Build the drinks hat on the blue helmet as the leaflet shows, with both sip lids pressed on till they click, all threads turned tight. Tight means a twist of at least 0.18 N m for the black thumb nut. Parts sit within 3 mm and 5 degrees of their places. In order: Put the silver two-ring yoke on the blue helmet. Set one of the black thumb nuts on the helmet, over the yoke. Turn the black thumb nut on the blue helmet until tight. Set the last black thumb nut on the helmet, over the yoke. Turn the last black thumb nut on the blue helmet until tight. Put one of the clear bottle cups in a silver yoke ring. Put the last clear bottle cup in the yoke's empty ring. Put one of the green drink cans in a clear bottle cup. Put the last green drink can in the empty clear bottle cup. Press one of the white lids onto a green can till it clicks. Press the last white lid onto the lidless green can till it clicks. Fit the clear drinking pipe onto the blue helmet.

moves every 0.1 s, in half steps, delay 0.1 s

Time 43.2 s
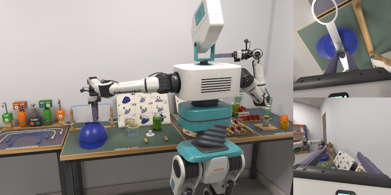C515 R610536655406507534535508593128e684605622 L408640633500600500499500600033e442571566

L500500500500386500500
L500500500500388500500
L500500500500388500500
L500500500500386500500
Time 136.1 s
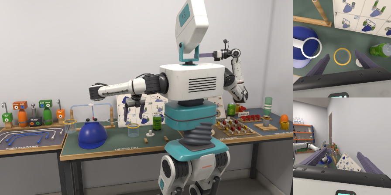C515 R580536665403507522523507597128e658605643 L471643641483594529587500550107e428577569

L499526498
L498552497
L496554498
L497540499
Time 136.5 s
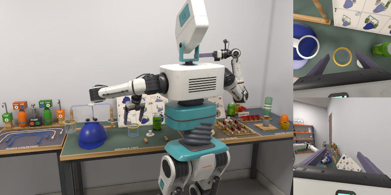C515 R580536665403507522523508597128e658605643 L471650640483594529587500550107e428579568

L500522500
hold
hold
L500500500501500502475
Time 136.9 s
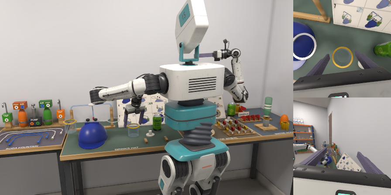C515 R580536665403507522523508597128e658605643 L470654640483594529587500550107e429581568

hold
L500500500500500500500
hold
hold
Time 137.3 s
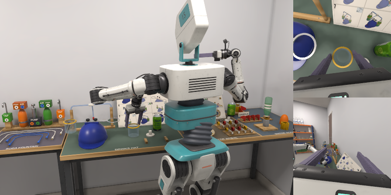C515 R580536665403507522523507597128e657605643 L470654640483594530587500550086e429581568

hold
hold
hold
L500476500
L500448500
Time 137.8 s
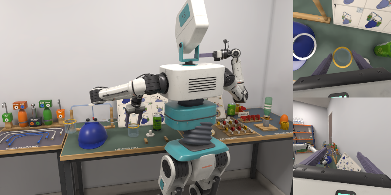C515 R580536665403507522523508597128e657605643 L470654640483594530587500550083e429581568

L500420500
L497400499e492454503
L482396498500498500500
L462402497
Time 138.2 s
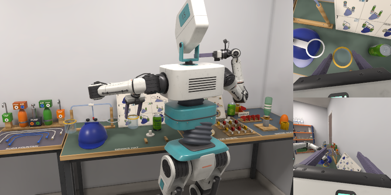C515 R580536665403507522523508597128e657605643 L470635640483594530587500550083e427575568

L439414495500496500500
L419424494500494500500
L409438494499492498500
L403452492498492501500
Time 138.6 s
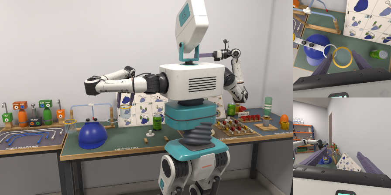C515 R580536665403507522523508597128e657605643 L455617639482594530585499553083e425566560

L411474492498494501500
L426496494500494500500
L455520497
L480534499
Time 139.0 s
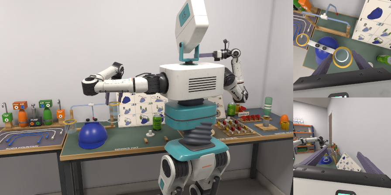C515 R580536665403507522523507597128e657605643 L437613638481594528582499557083e424564550

L493524500
hold
L500500500
hold
hold
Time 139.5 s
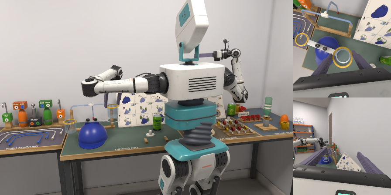C515 R580536665403507522523507597128e657605643 L436617638481594528582500557083e424565549

L500524500
L502550499
L503566501
L501568502
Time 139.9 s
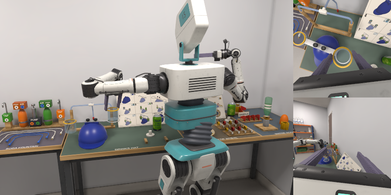C515 R580536665403507522523507597128e657605643 L436624638481594528582500557083e424566548

L500566500501500502500e501508497
L500560500
L500544500
L502530499
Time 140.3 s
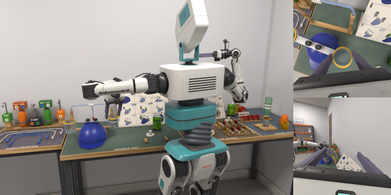C515 R580536665403507522523508597128e657605643 L436638638480594528582500557083e424569548

L500514500
hold
hold
L500502500499500498521
hold
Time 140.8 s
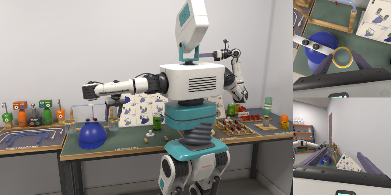C515 R580536665403507522523507597128e657605643 L436640638480594529582500557083e425570548

hold
hold
hold
hold
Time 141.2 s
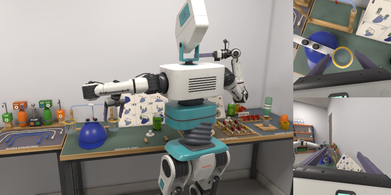C515 R580536665403507522523508597128e657605643 L436641638481594528582500557104e425570548

hold
hold
L500474500
L503452501501500502484
L516448506501504502500
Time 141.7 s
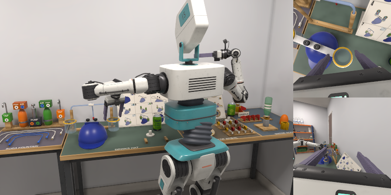C515 R580536665403507522523508597128e657605643 L436637638480594528582500557104e425570548

L535458513501508502500
L565472521504516502500
L588484530505522504500
L603496535505526504500
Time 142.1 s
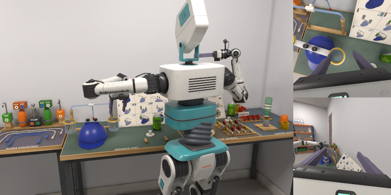C515 R580536665403507522523507597128e657605643 L447629641482593532587500550088e424568551

L608504539507528503500e507512565
L608508536507528503500e512512569
L608508536507528500500e519518572
L608512536507528500500e522518572
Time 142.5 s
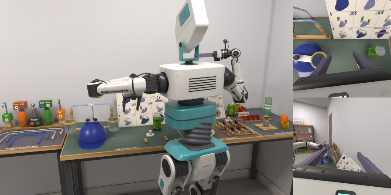C515 R580536665403507522523508597128e657605643 L470630649487591540595501531088e426571566

L609514537507528500500
L609512537508528502500
L607514534507528500500
L603514532507526500500
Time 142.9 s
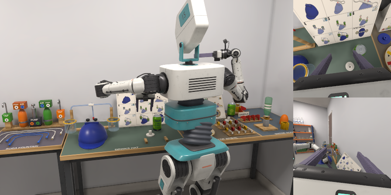C515 R580536665403507522523508597128e657605643 L494633657495588547600501510088e433576583

L596512532509524499500
L577510525506520498500e534510544
L556508518503514498500
L528504510
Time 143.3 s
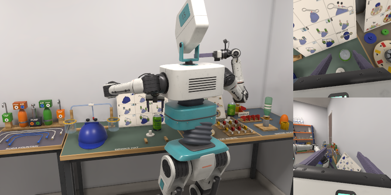C515 R580536665403507522523508597128e657605643 L513635663503586551600500493088e442580596

L508502502502502499500
hold
hold
hold
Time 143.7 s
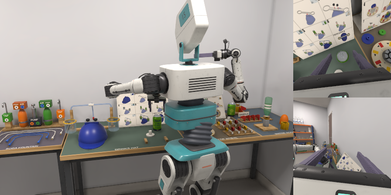C515 R580536665403507522523507597128e657605643 L515635664504586551600500492088e444581598

L498522504
L497544507
L497556507
L498558504
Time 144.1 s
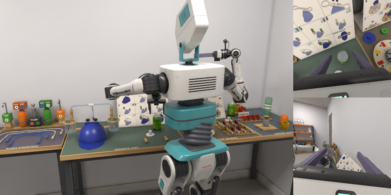C515 R580536665403507522523508597128e657605643 L515642665505586551600500492088e444583598

L498548501
L500532500
L500516500
L500504500
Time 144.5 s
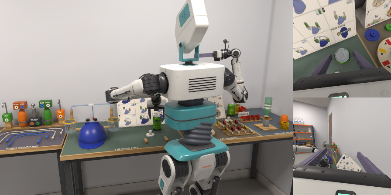C515 R580536665403507522523507597128e657605643 L515651665505586551600500492088e445589596

hold
L500500500498500501470
L500500500
hold
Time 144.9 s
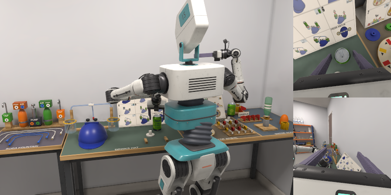C515 R580536665403507522523507597128e657605643 L515651665504586551600500492088e445589596

hold
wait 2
L500500500502500499492
hold
hold
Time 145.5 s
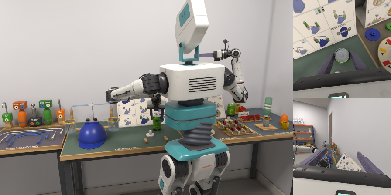C515 R580536665403507522523508597128e657605643 L515651665504586551600500492065e445589596

L497476499500500500500
L489450498e489468502
L464430493500492500500e472456487
L436424480500486500500e461456466
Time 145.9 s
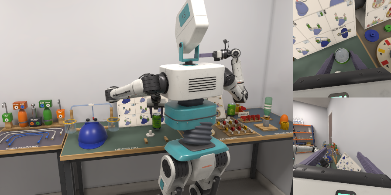C515 R580536665403507522523508597128e657605643 L514646665504586551600500492065e444586596

L413426474502482499500e452454446
L399432471501480502500
L393438470501478502500
L391444470500476500500
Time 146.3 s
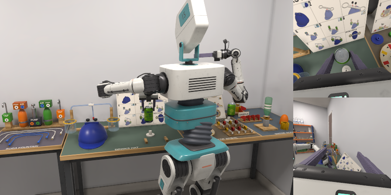C515 R580536665403507522523508597128e657605643 L496631660498586551600500504065e434576585

L387450468500476500500
L387452468501476502500
L386458466501474502500
L384462467500474500500e485472413
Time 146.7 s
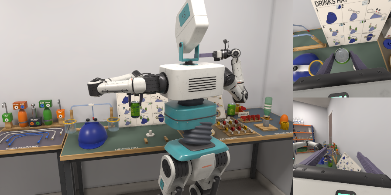C515 R580536665403507522523508597128e657605643 L472620653489586550598499522065e426569566

L383466465500474500500e493476421
L383470465499474503500e495482424
L382474464499476503500e502486434
L380476465500476500500e504486437
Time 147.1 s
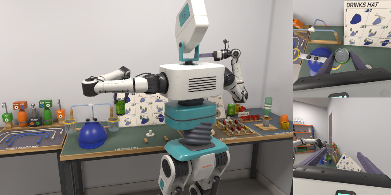C515 R580536665403507522523508597128e657605643 L446613645480586547591500541065e424565548

L380482465500474500500
L381486462501474502500
L381490462501474502500
L381492462501474502500
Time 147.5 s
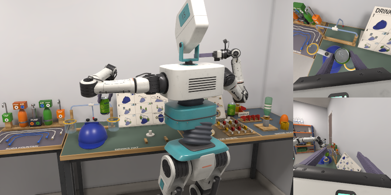C515 R580536665403507522523508597128e657605643 L420609637471586542582499557065e425562536

L382498464500474500500
L382502464498474501500
L385508464499474503500
L391510467501476502500
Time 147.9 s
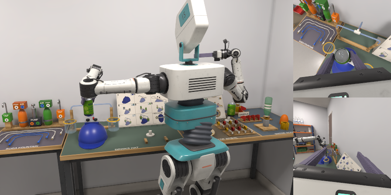C515 R580536665403507522523507597128e657605643 L393609629464586535569499572065e426562532

L413510471501482502500
L439510481501486502500
L470504491
L493500500
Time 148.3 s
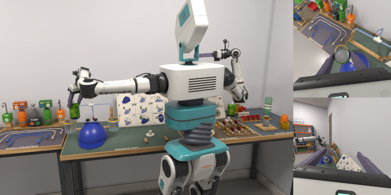C515 R580536665403507522523507597128e657605643 L373611623459586530558499581065e426563532

hold
hold
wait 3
L502496499
hold
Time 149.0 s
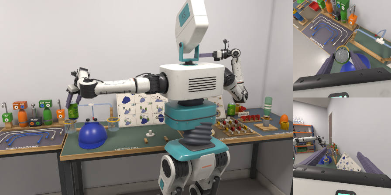C515 R580536665403507522523508597128e657605643 L372612623458586530558499582065e426563532

hold
hold
L484500513
L466506525
L460518529498500501500
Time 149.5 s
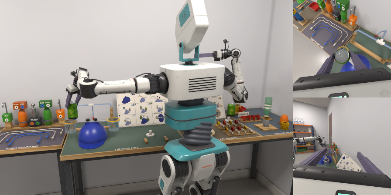C515 R580536665403507522523507597128e657605643 L371612624458586530558499582065e426563534

L462528526e494506538
L477544516e497504521
L492554506
L500558500
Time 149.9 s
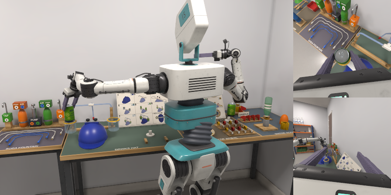C515 R580536665403507522523507597128e657605643 L363620629458586529558500582065e425565542

L501556497
L502546499
L502534499
L502516499
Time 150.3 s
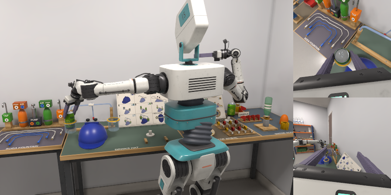C515 R580536665403507522523508597128e657605643 L363632629458586529558500582065e425567542

hold
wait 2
L500498500
L500500500
L500506500
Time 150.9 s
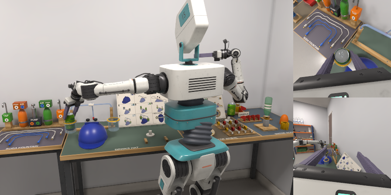C515 R580536665403507522523507597128e657605643 L363634629458586529557500582065e425568542

L500510500
L502510499
L503506501
hold
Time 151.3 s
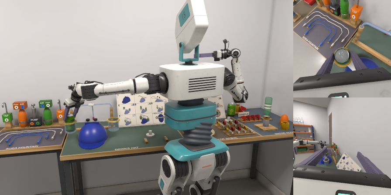C515 R580536665403507522523508597128e657605643 L363636629458586529558500582065e425568542

L500500500500500500519
hold
hold
hold
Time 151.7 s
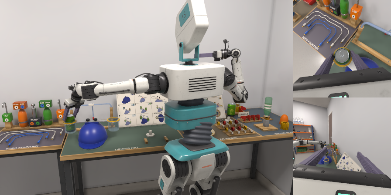C515 R580536665403507522523507597128e657605643 L363636629458586529558500582081e425568543

hold
hold
L500500500
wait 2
R500500500500500500460 L500476500
R500500500500500500460 L500450500
R500500500500500500460 L503432501498508497500
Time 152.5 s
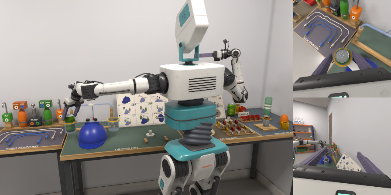C515 R580536665403507522523508597128e657605643 L363632629458586529558500582084e425568542

R500500500 L504428499494516492500
L502440499491518489500
R500500500500500500467 L503460501491520489500
L504480502496514493500
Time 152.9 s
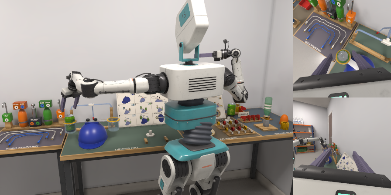C515 R580536665403507522523508597080e657605643 L364619629467590529566500575084e424565544

hold
L500500500
hold
hold
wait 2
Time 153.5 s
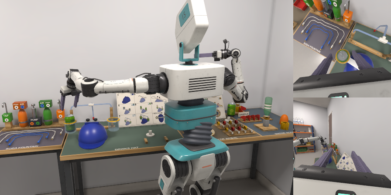C515 R580536665403507522523508597078e657605643 L364617629469590530569500572084e424565546

hold
L499502498
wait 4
R498500501
R493500504499500498500
R489500509498500497500
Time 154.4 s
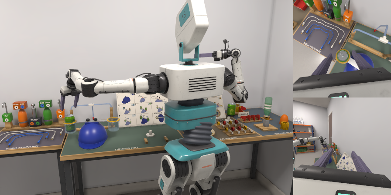C515 R580536665403507522523508597078e657605643 L364617629469590530569500572084e424565545

R484500513495500496500
R480502516494500494500
R477504520494500494500e503480512
R473506525493500493500
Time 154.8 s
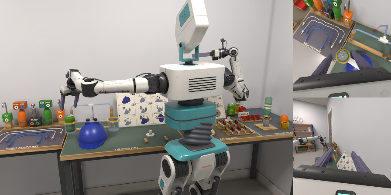C515 R576536668403511522523510597078e659601644 L364617629469590530569500572084e424565545

R470510530492502491500
R470514534491504489500
R470520542491506489500
R471526546491508487500
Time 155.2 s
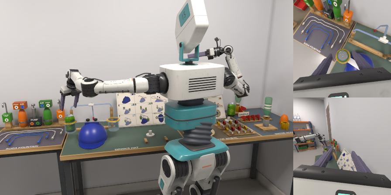C515 R570538674404519522525515596078e661595647 L364617629469590530569500572084e424565545

R475534553490512485500e519460504
R480540559488514486500e523456499
R486546565488518486500e522456497
R496554570489520483500e521456496
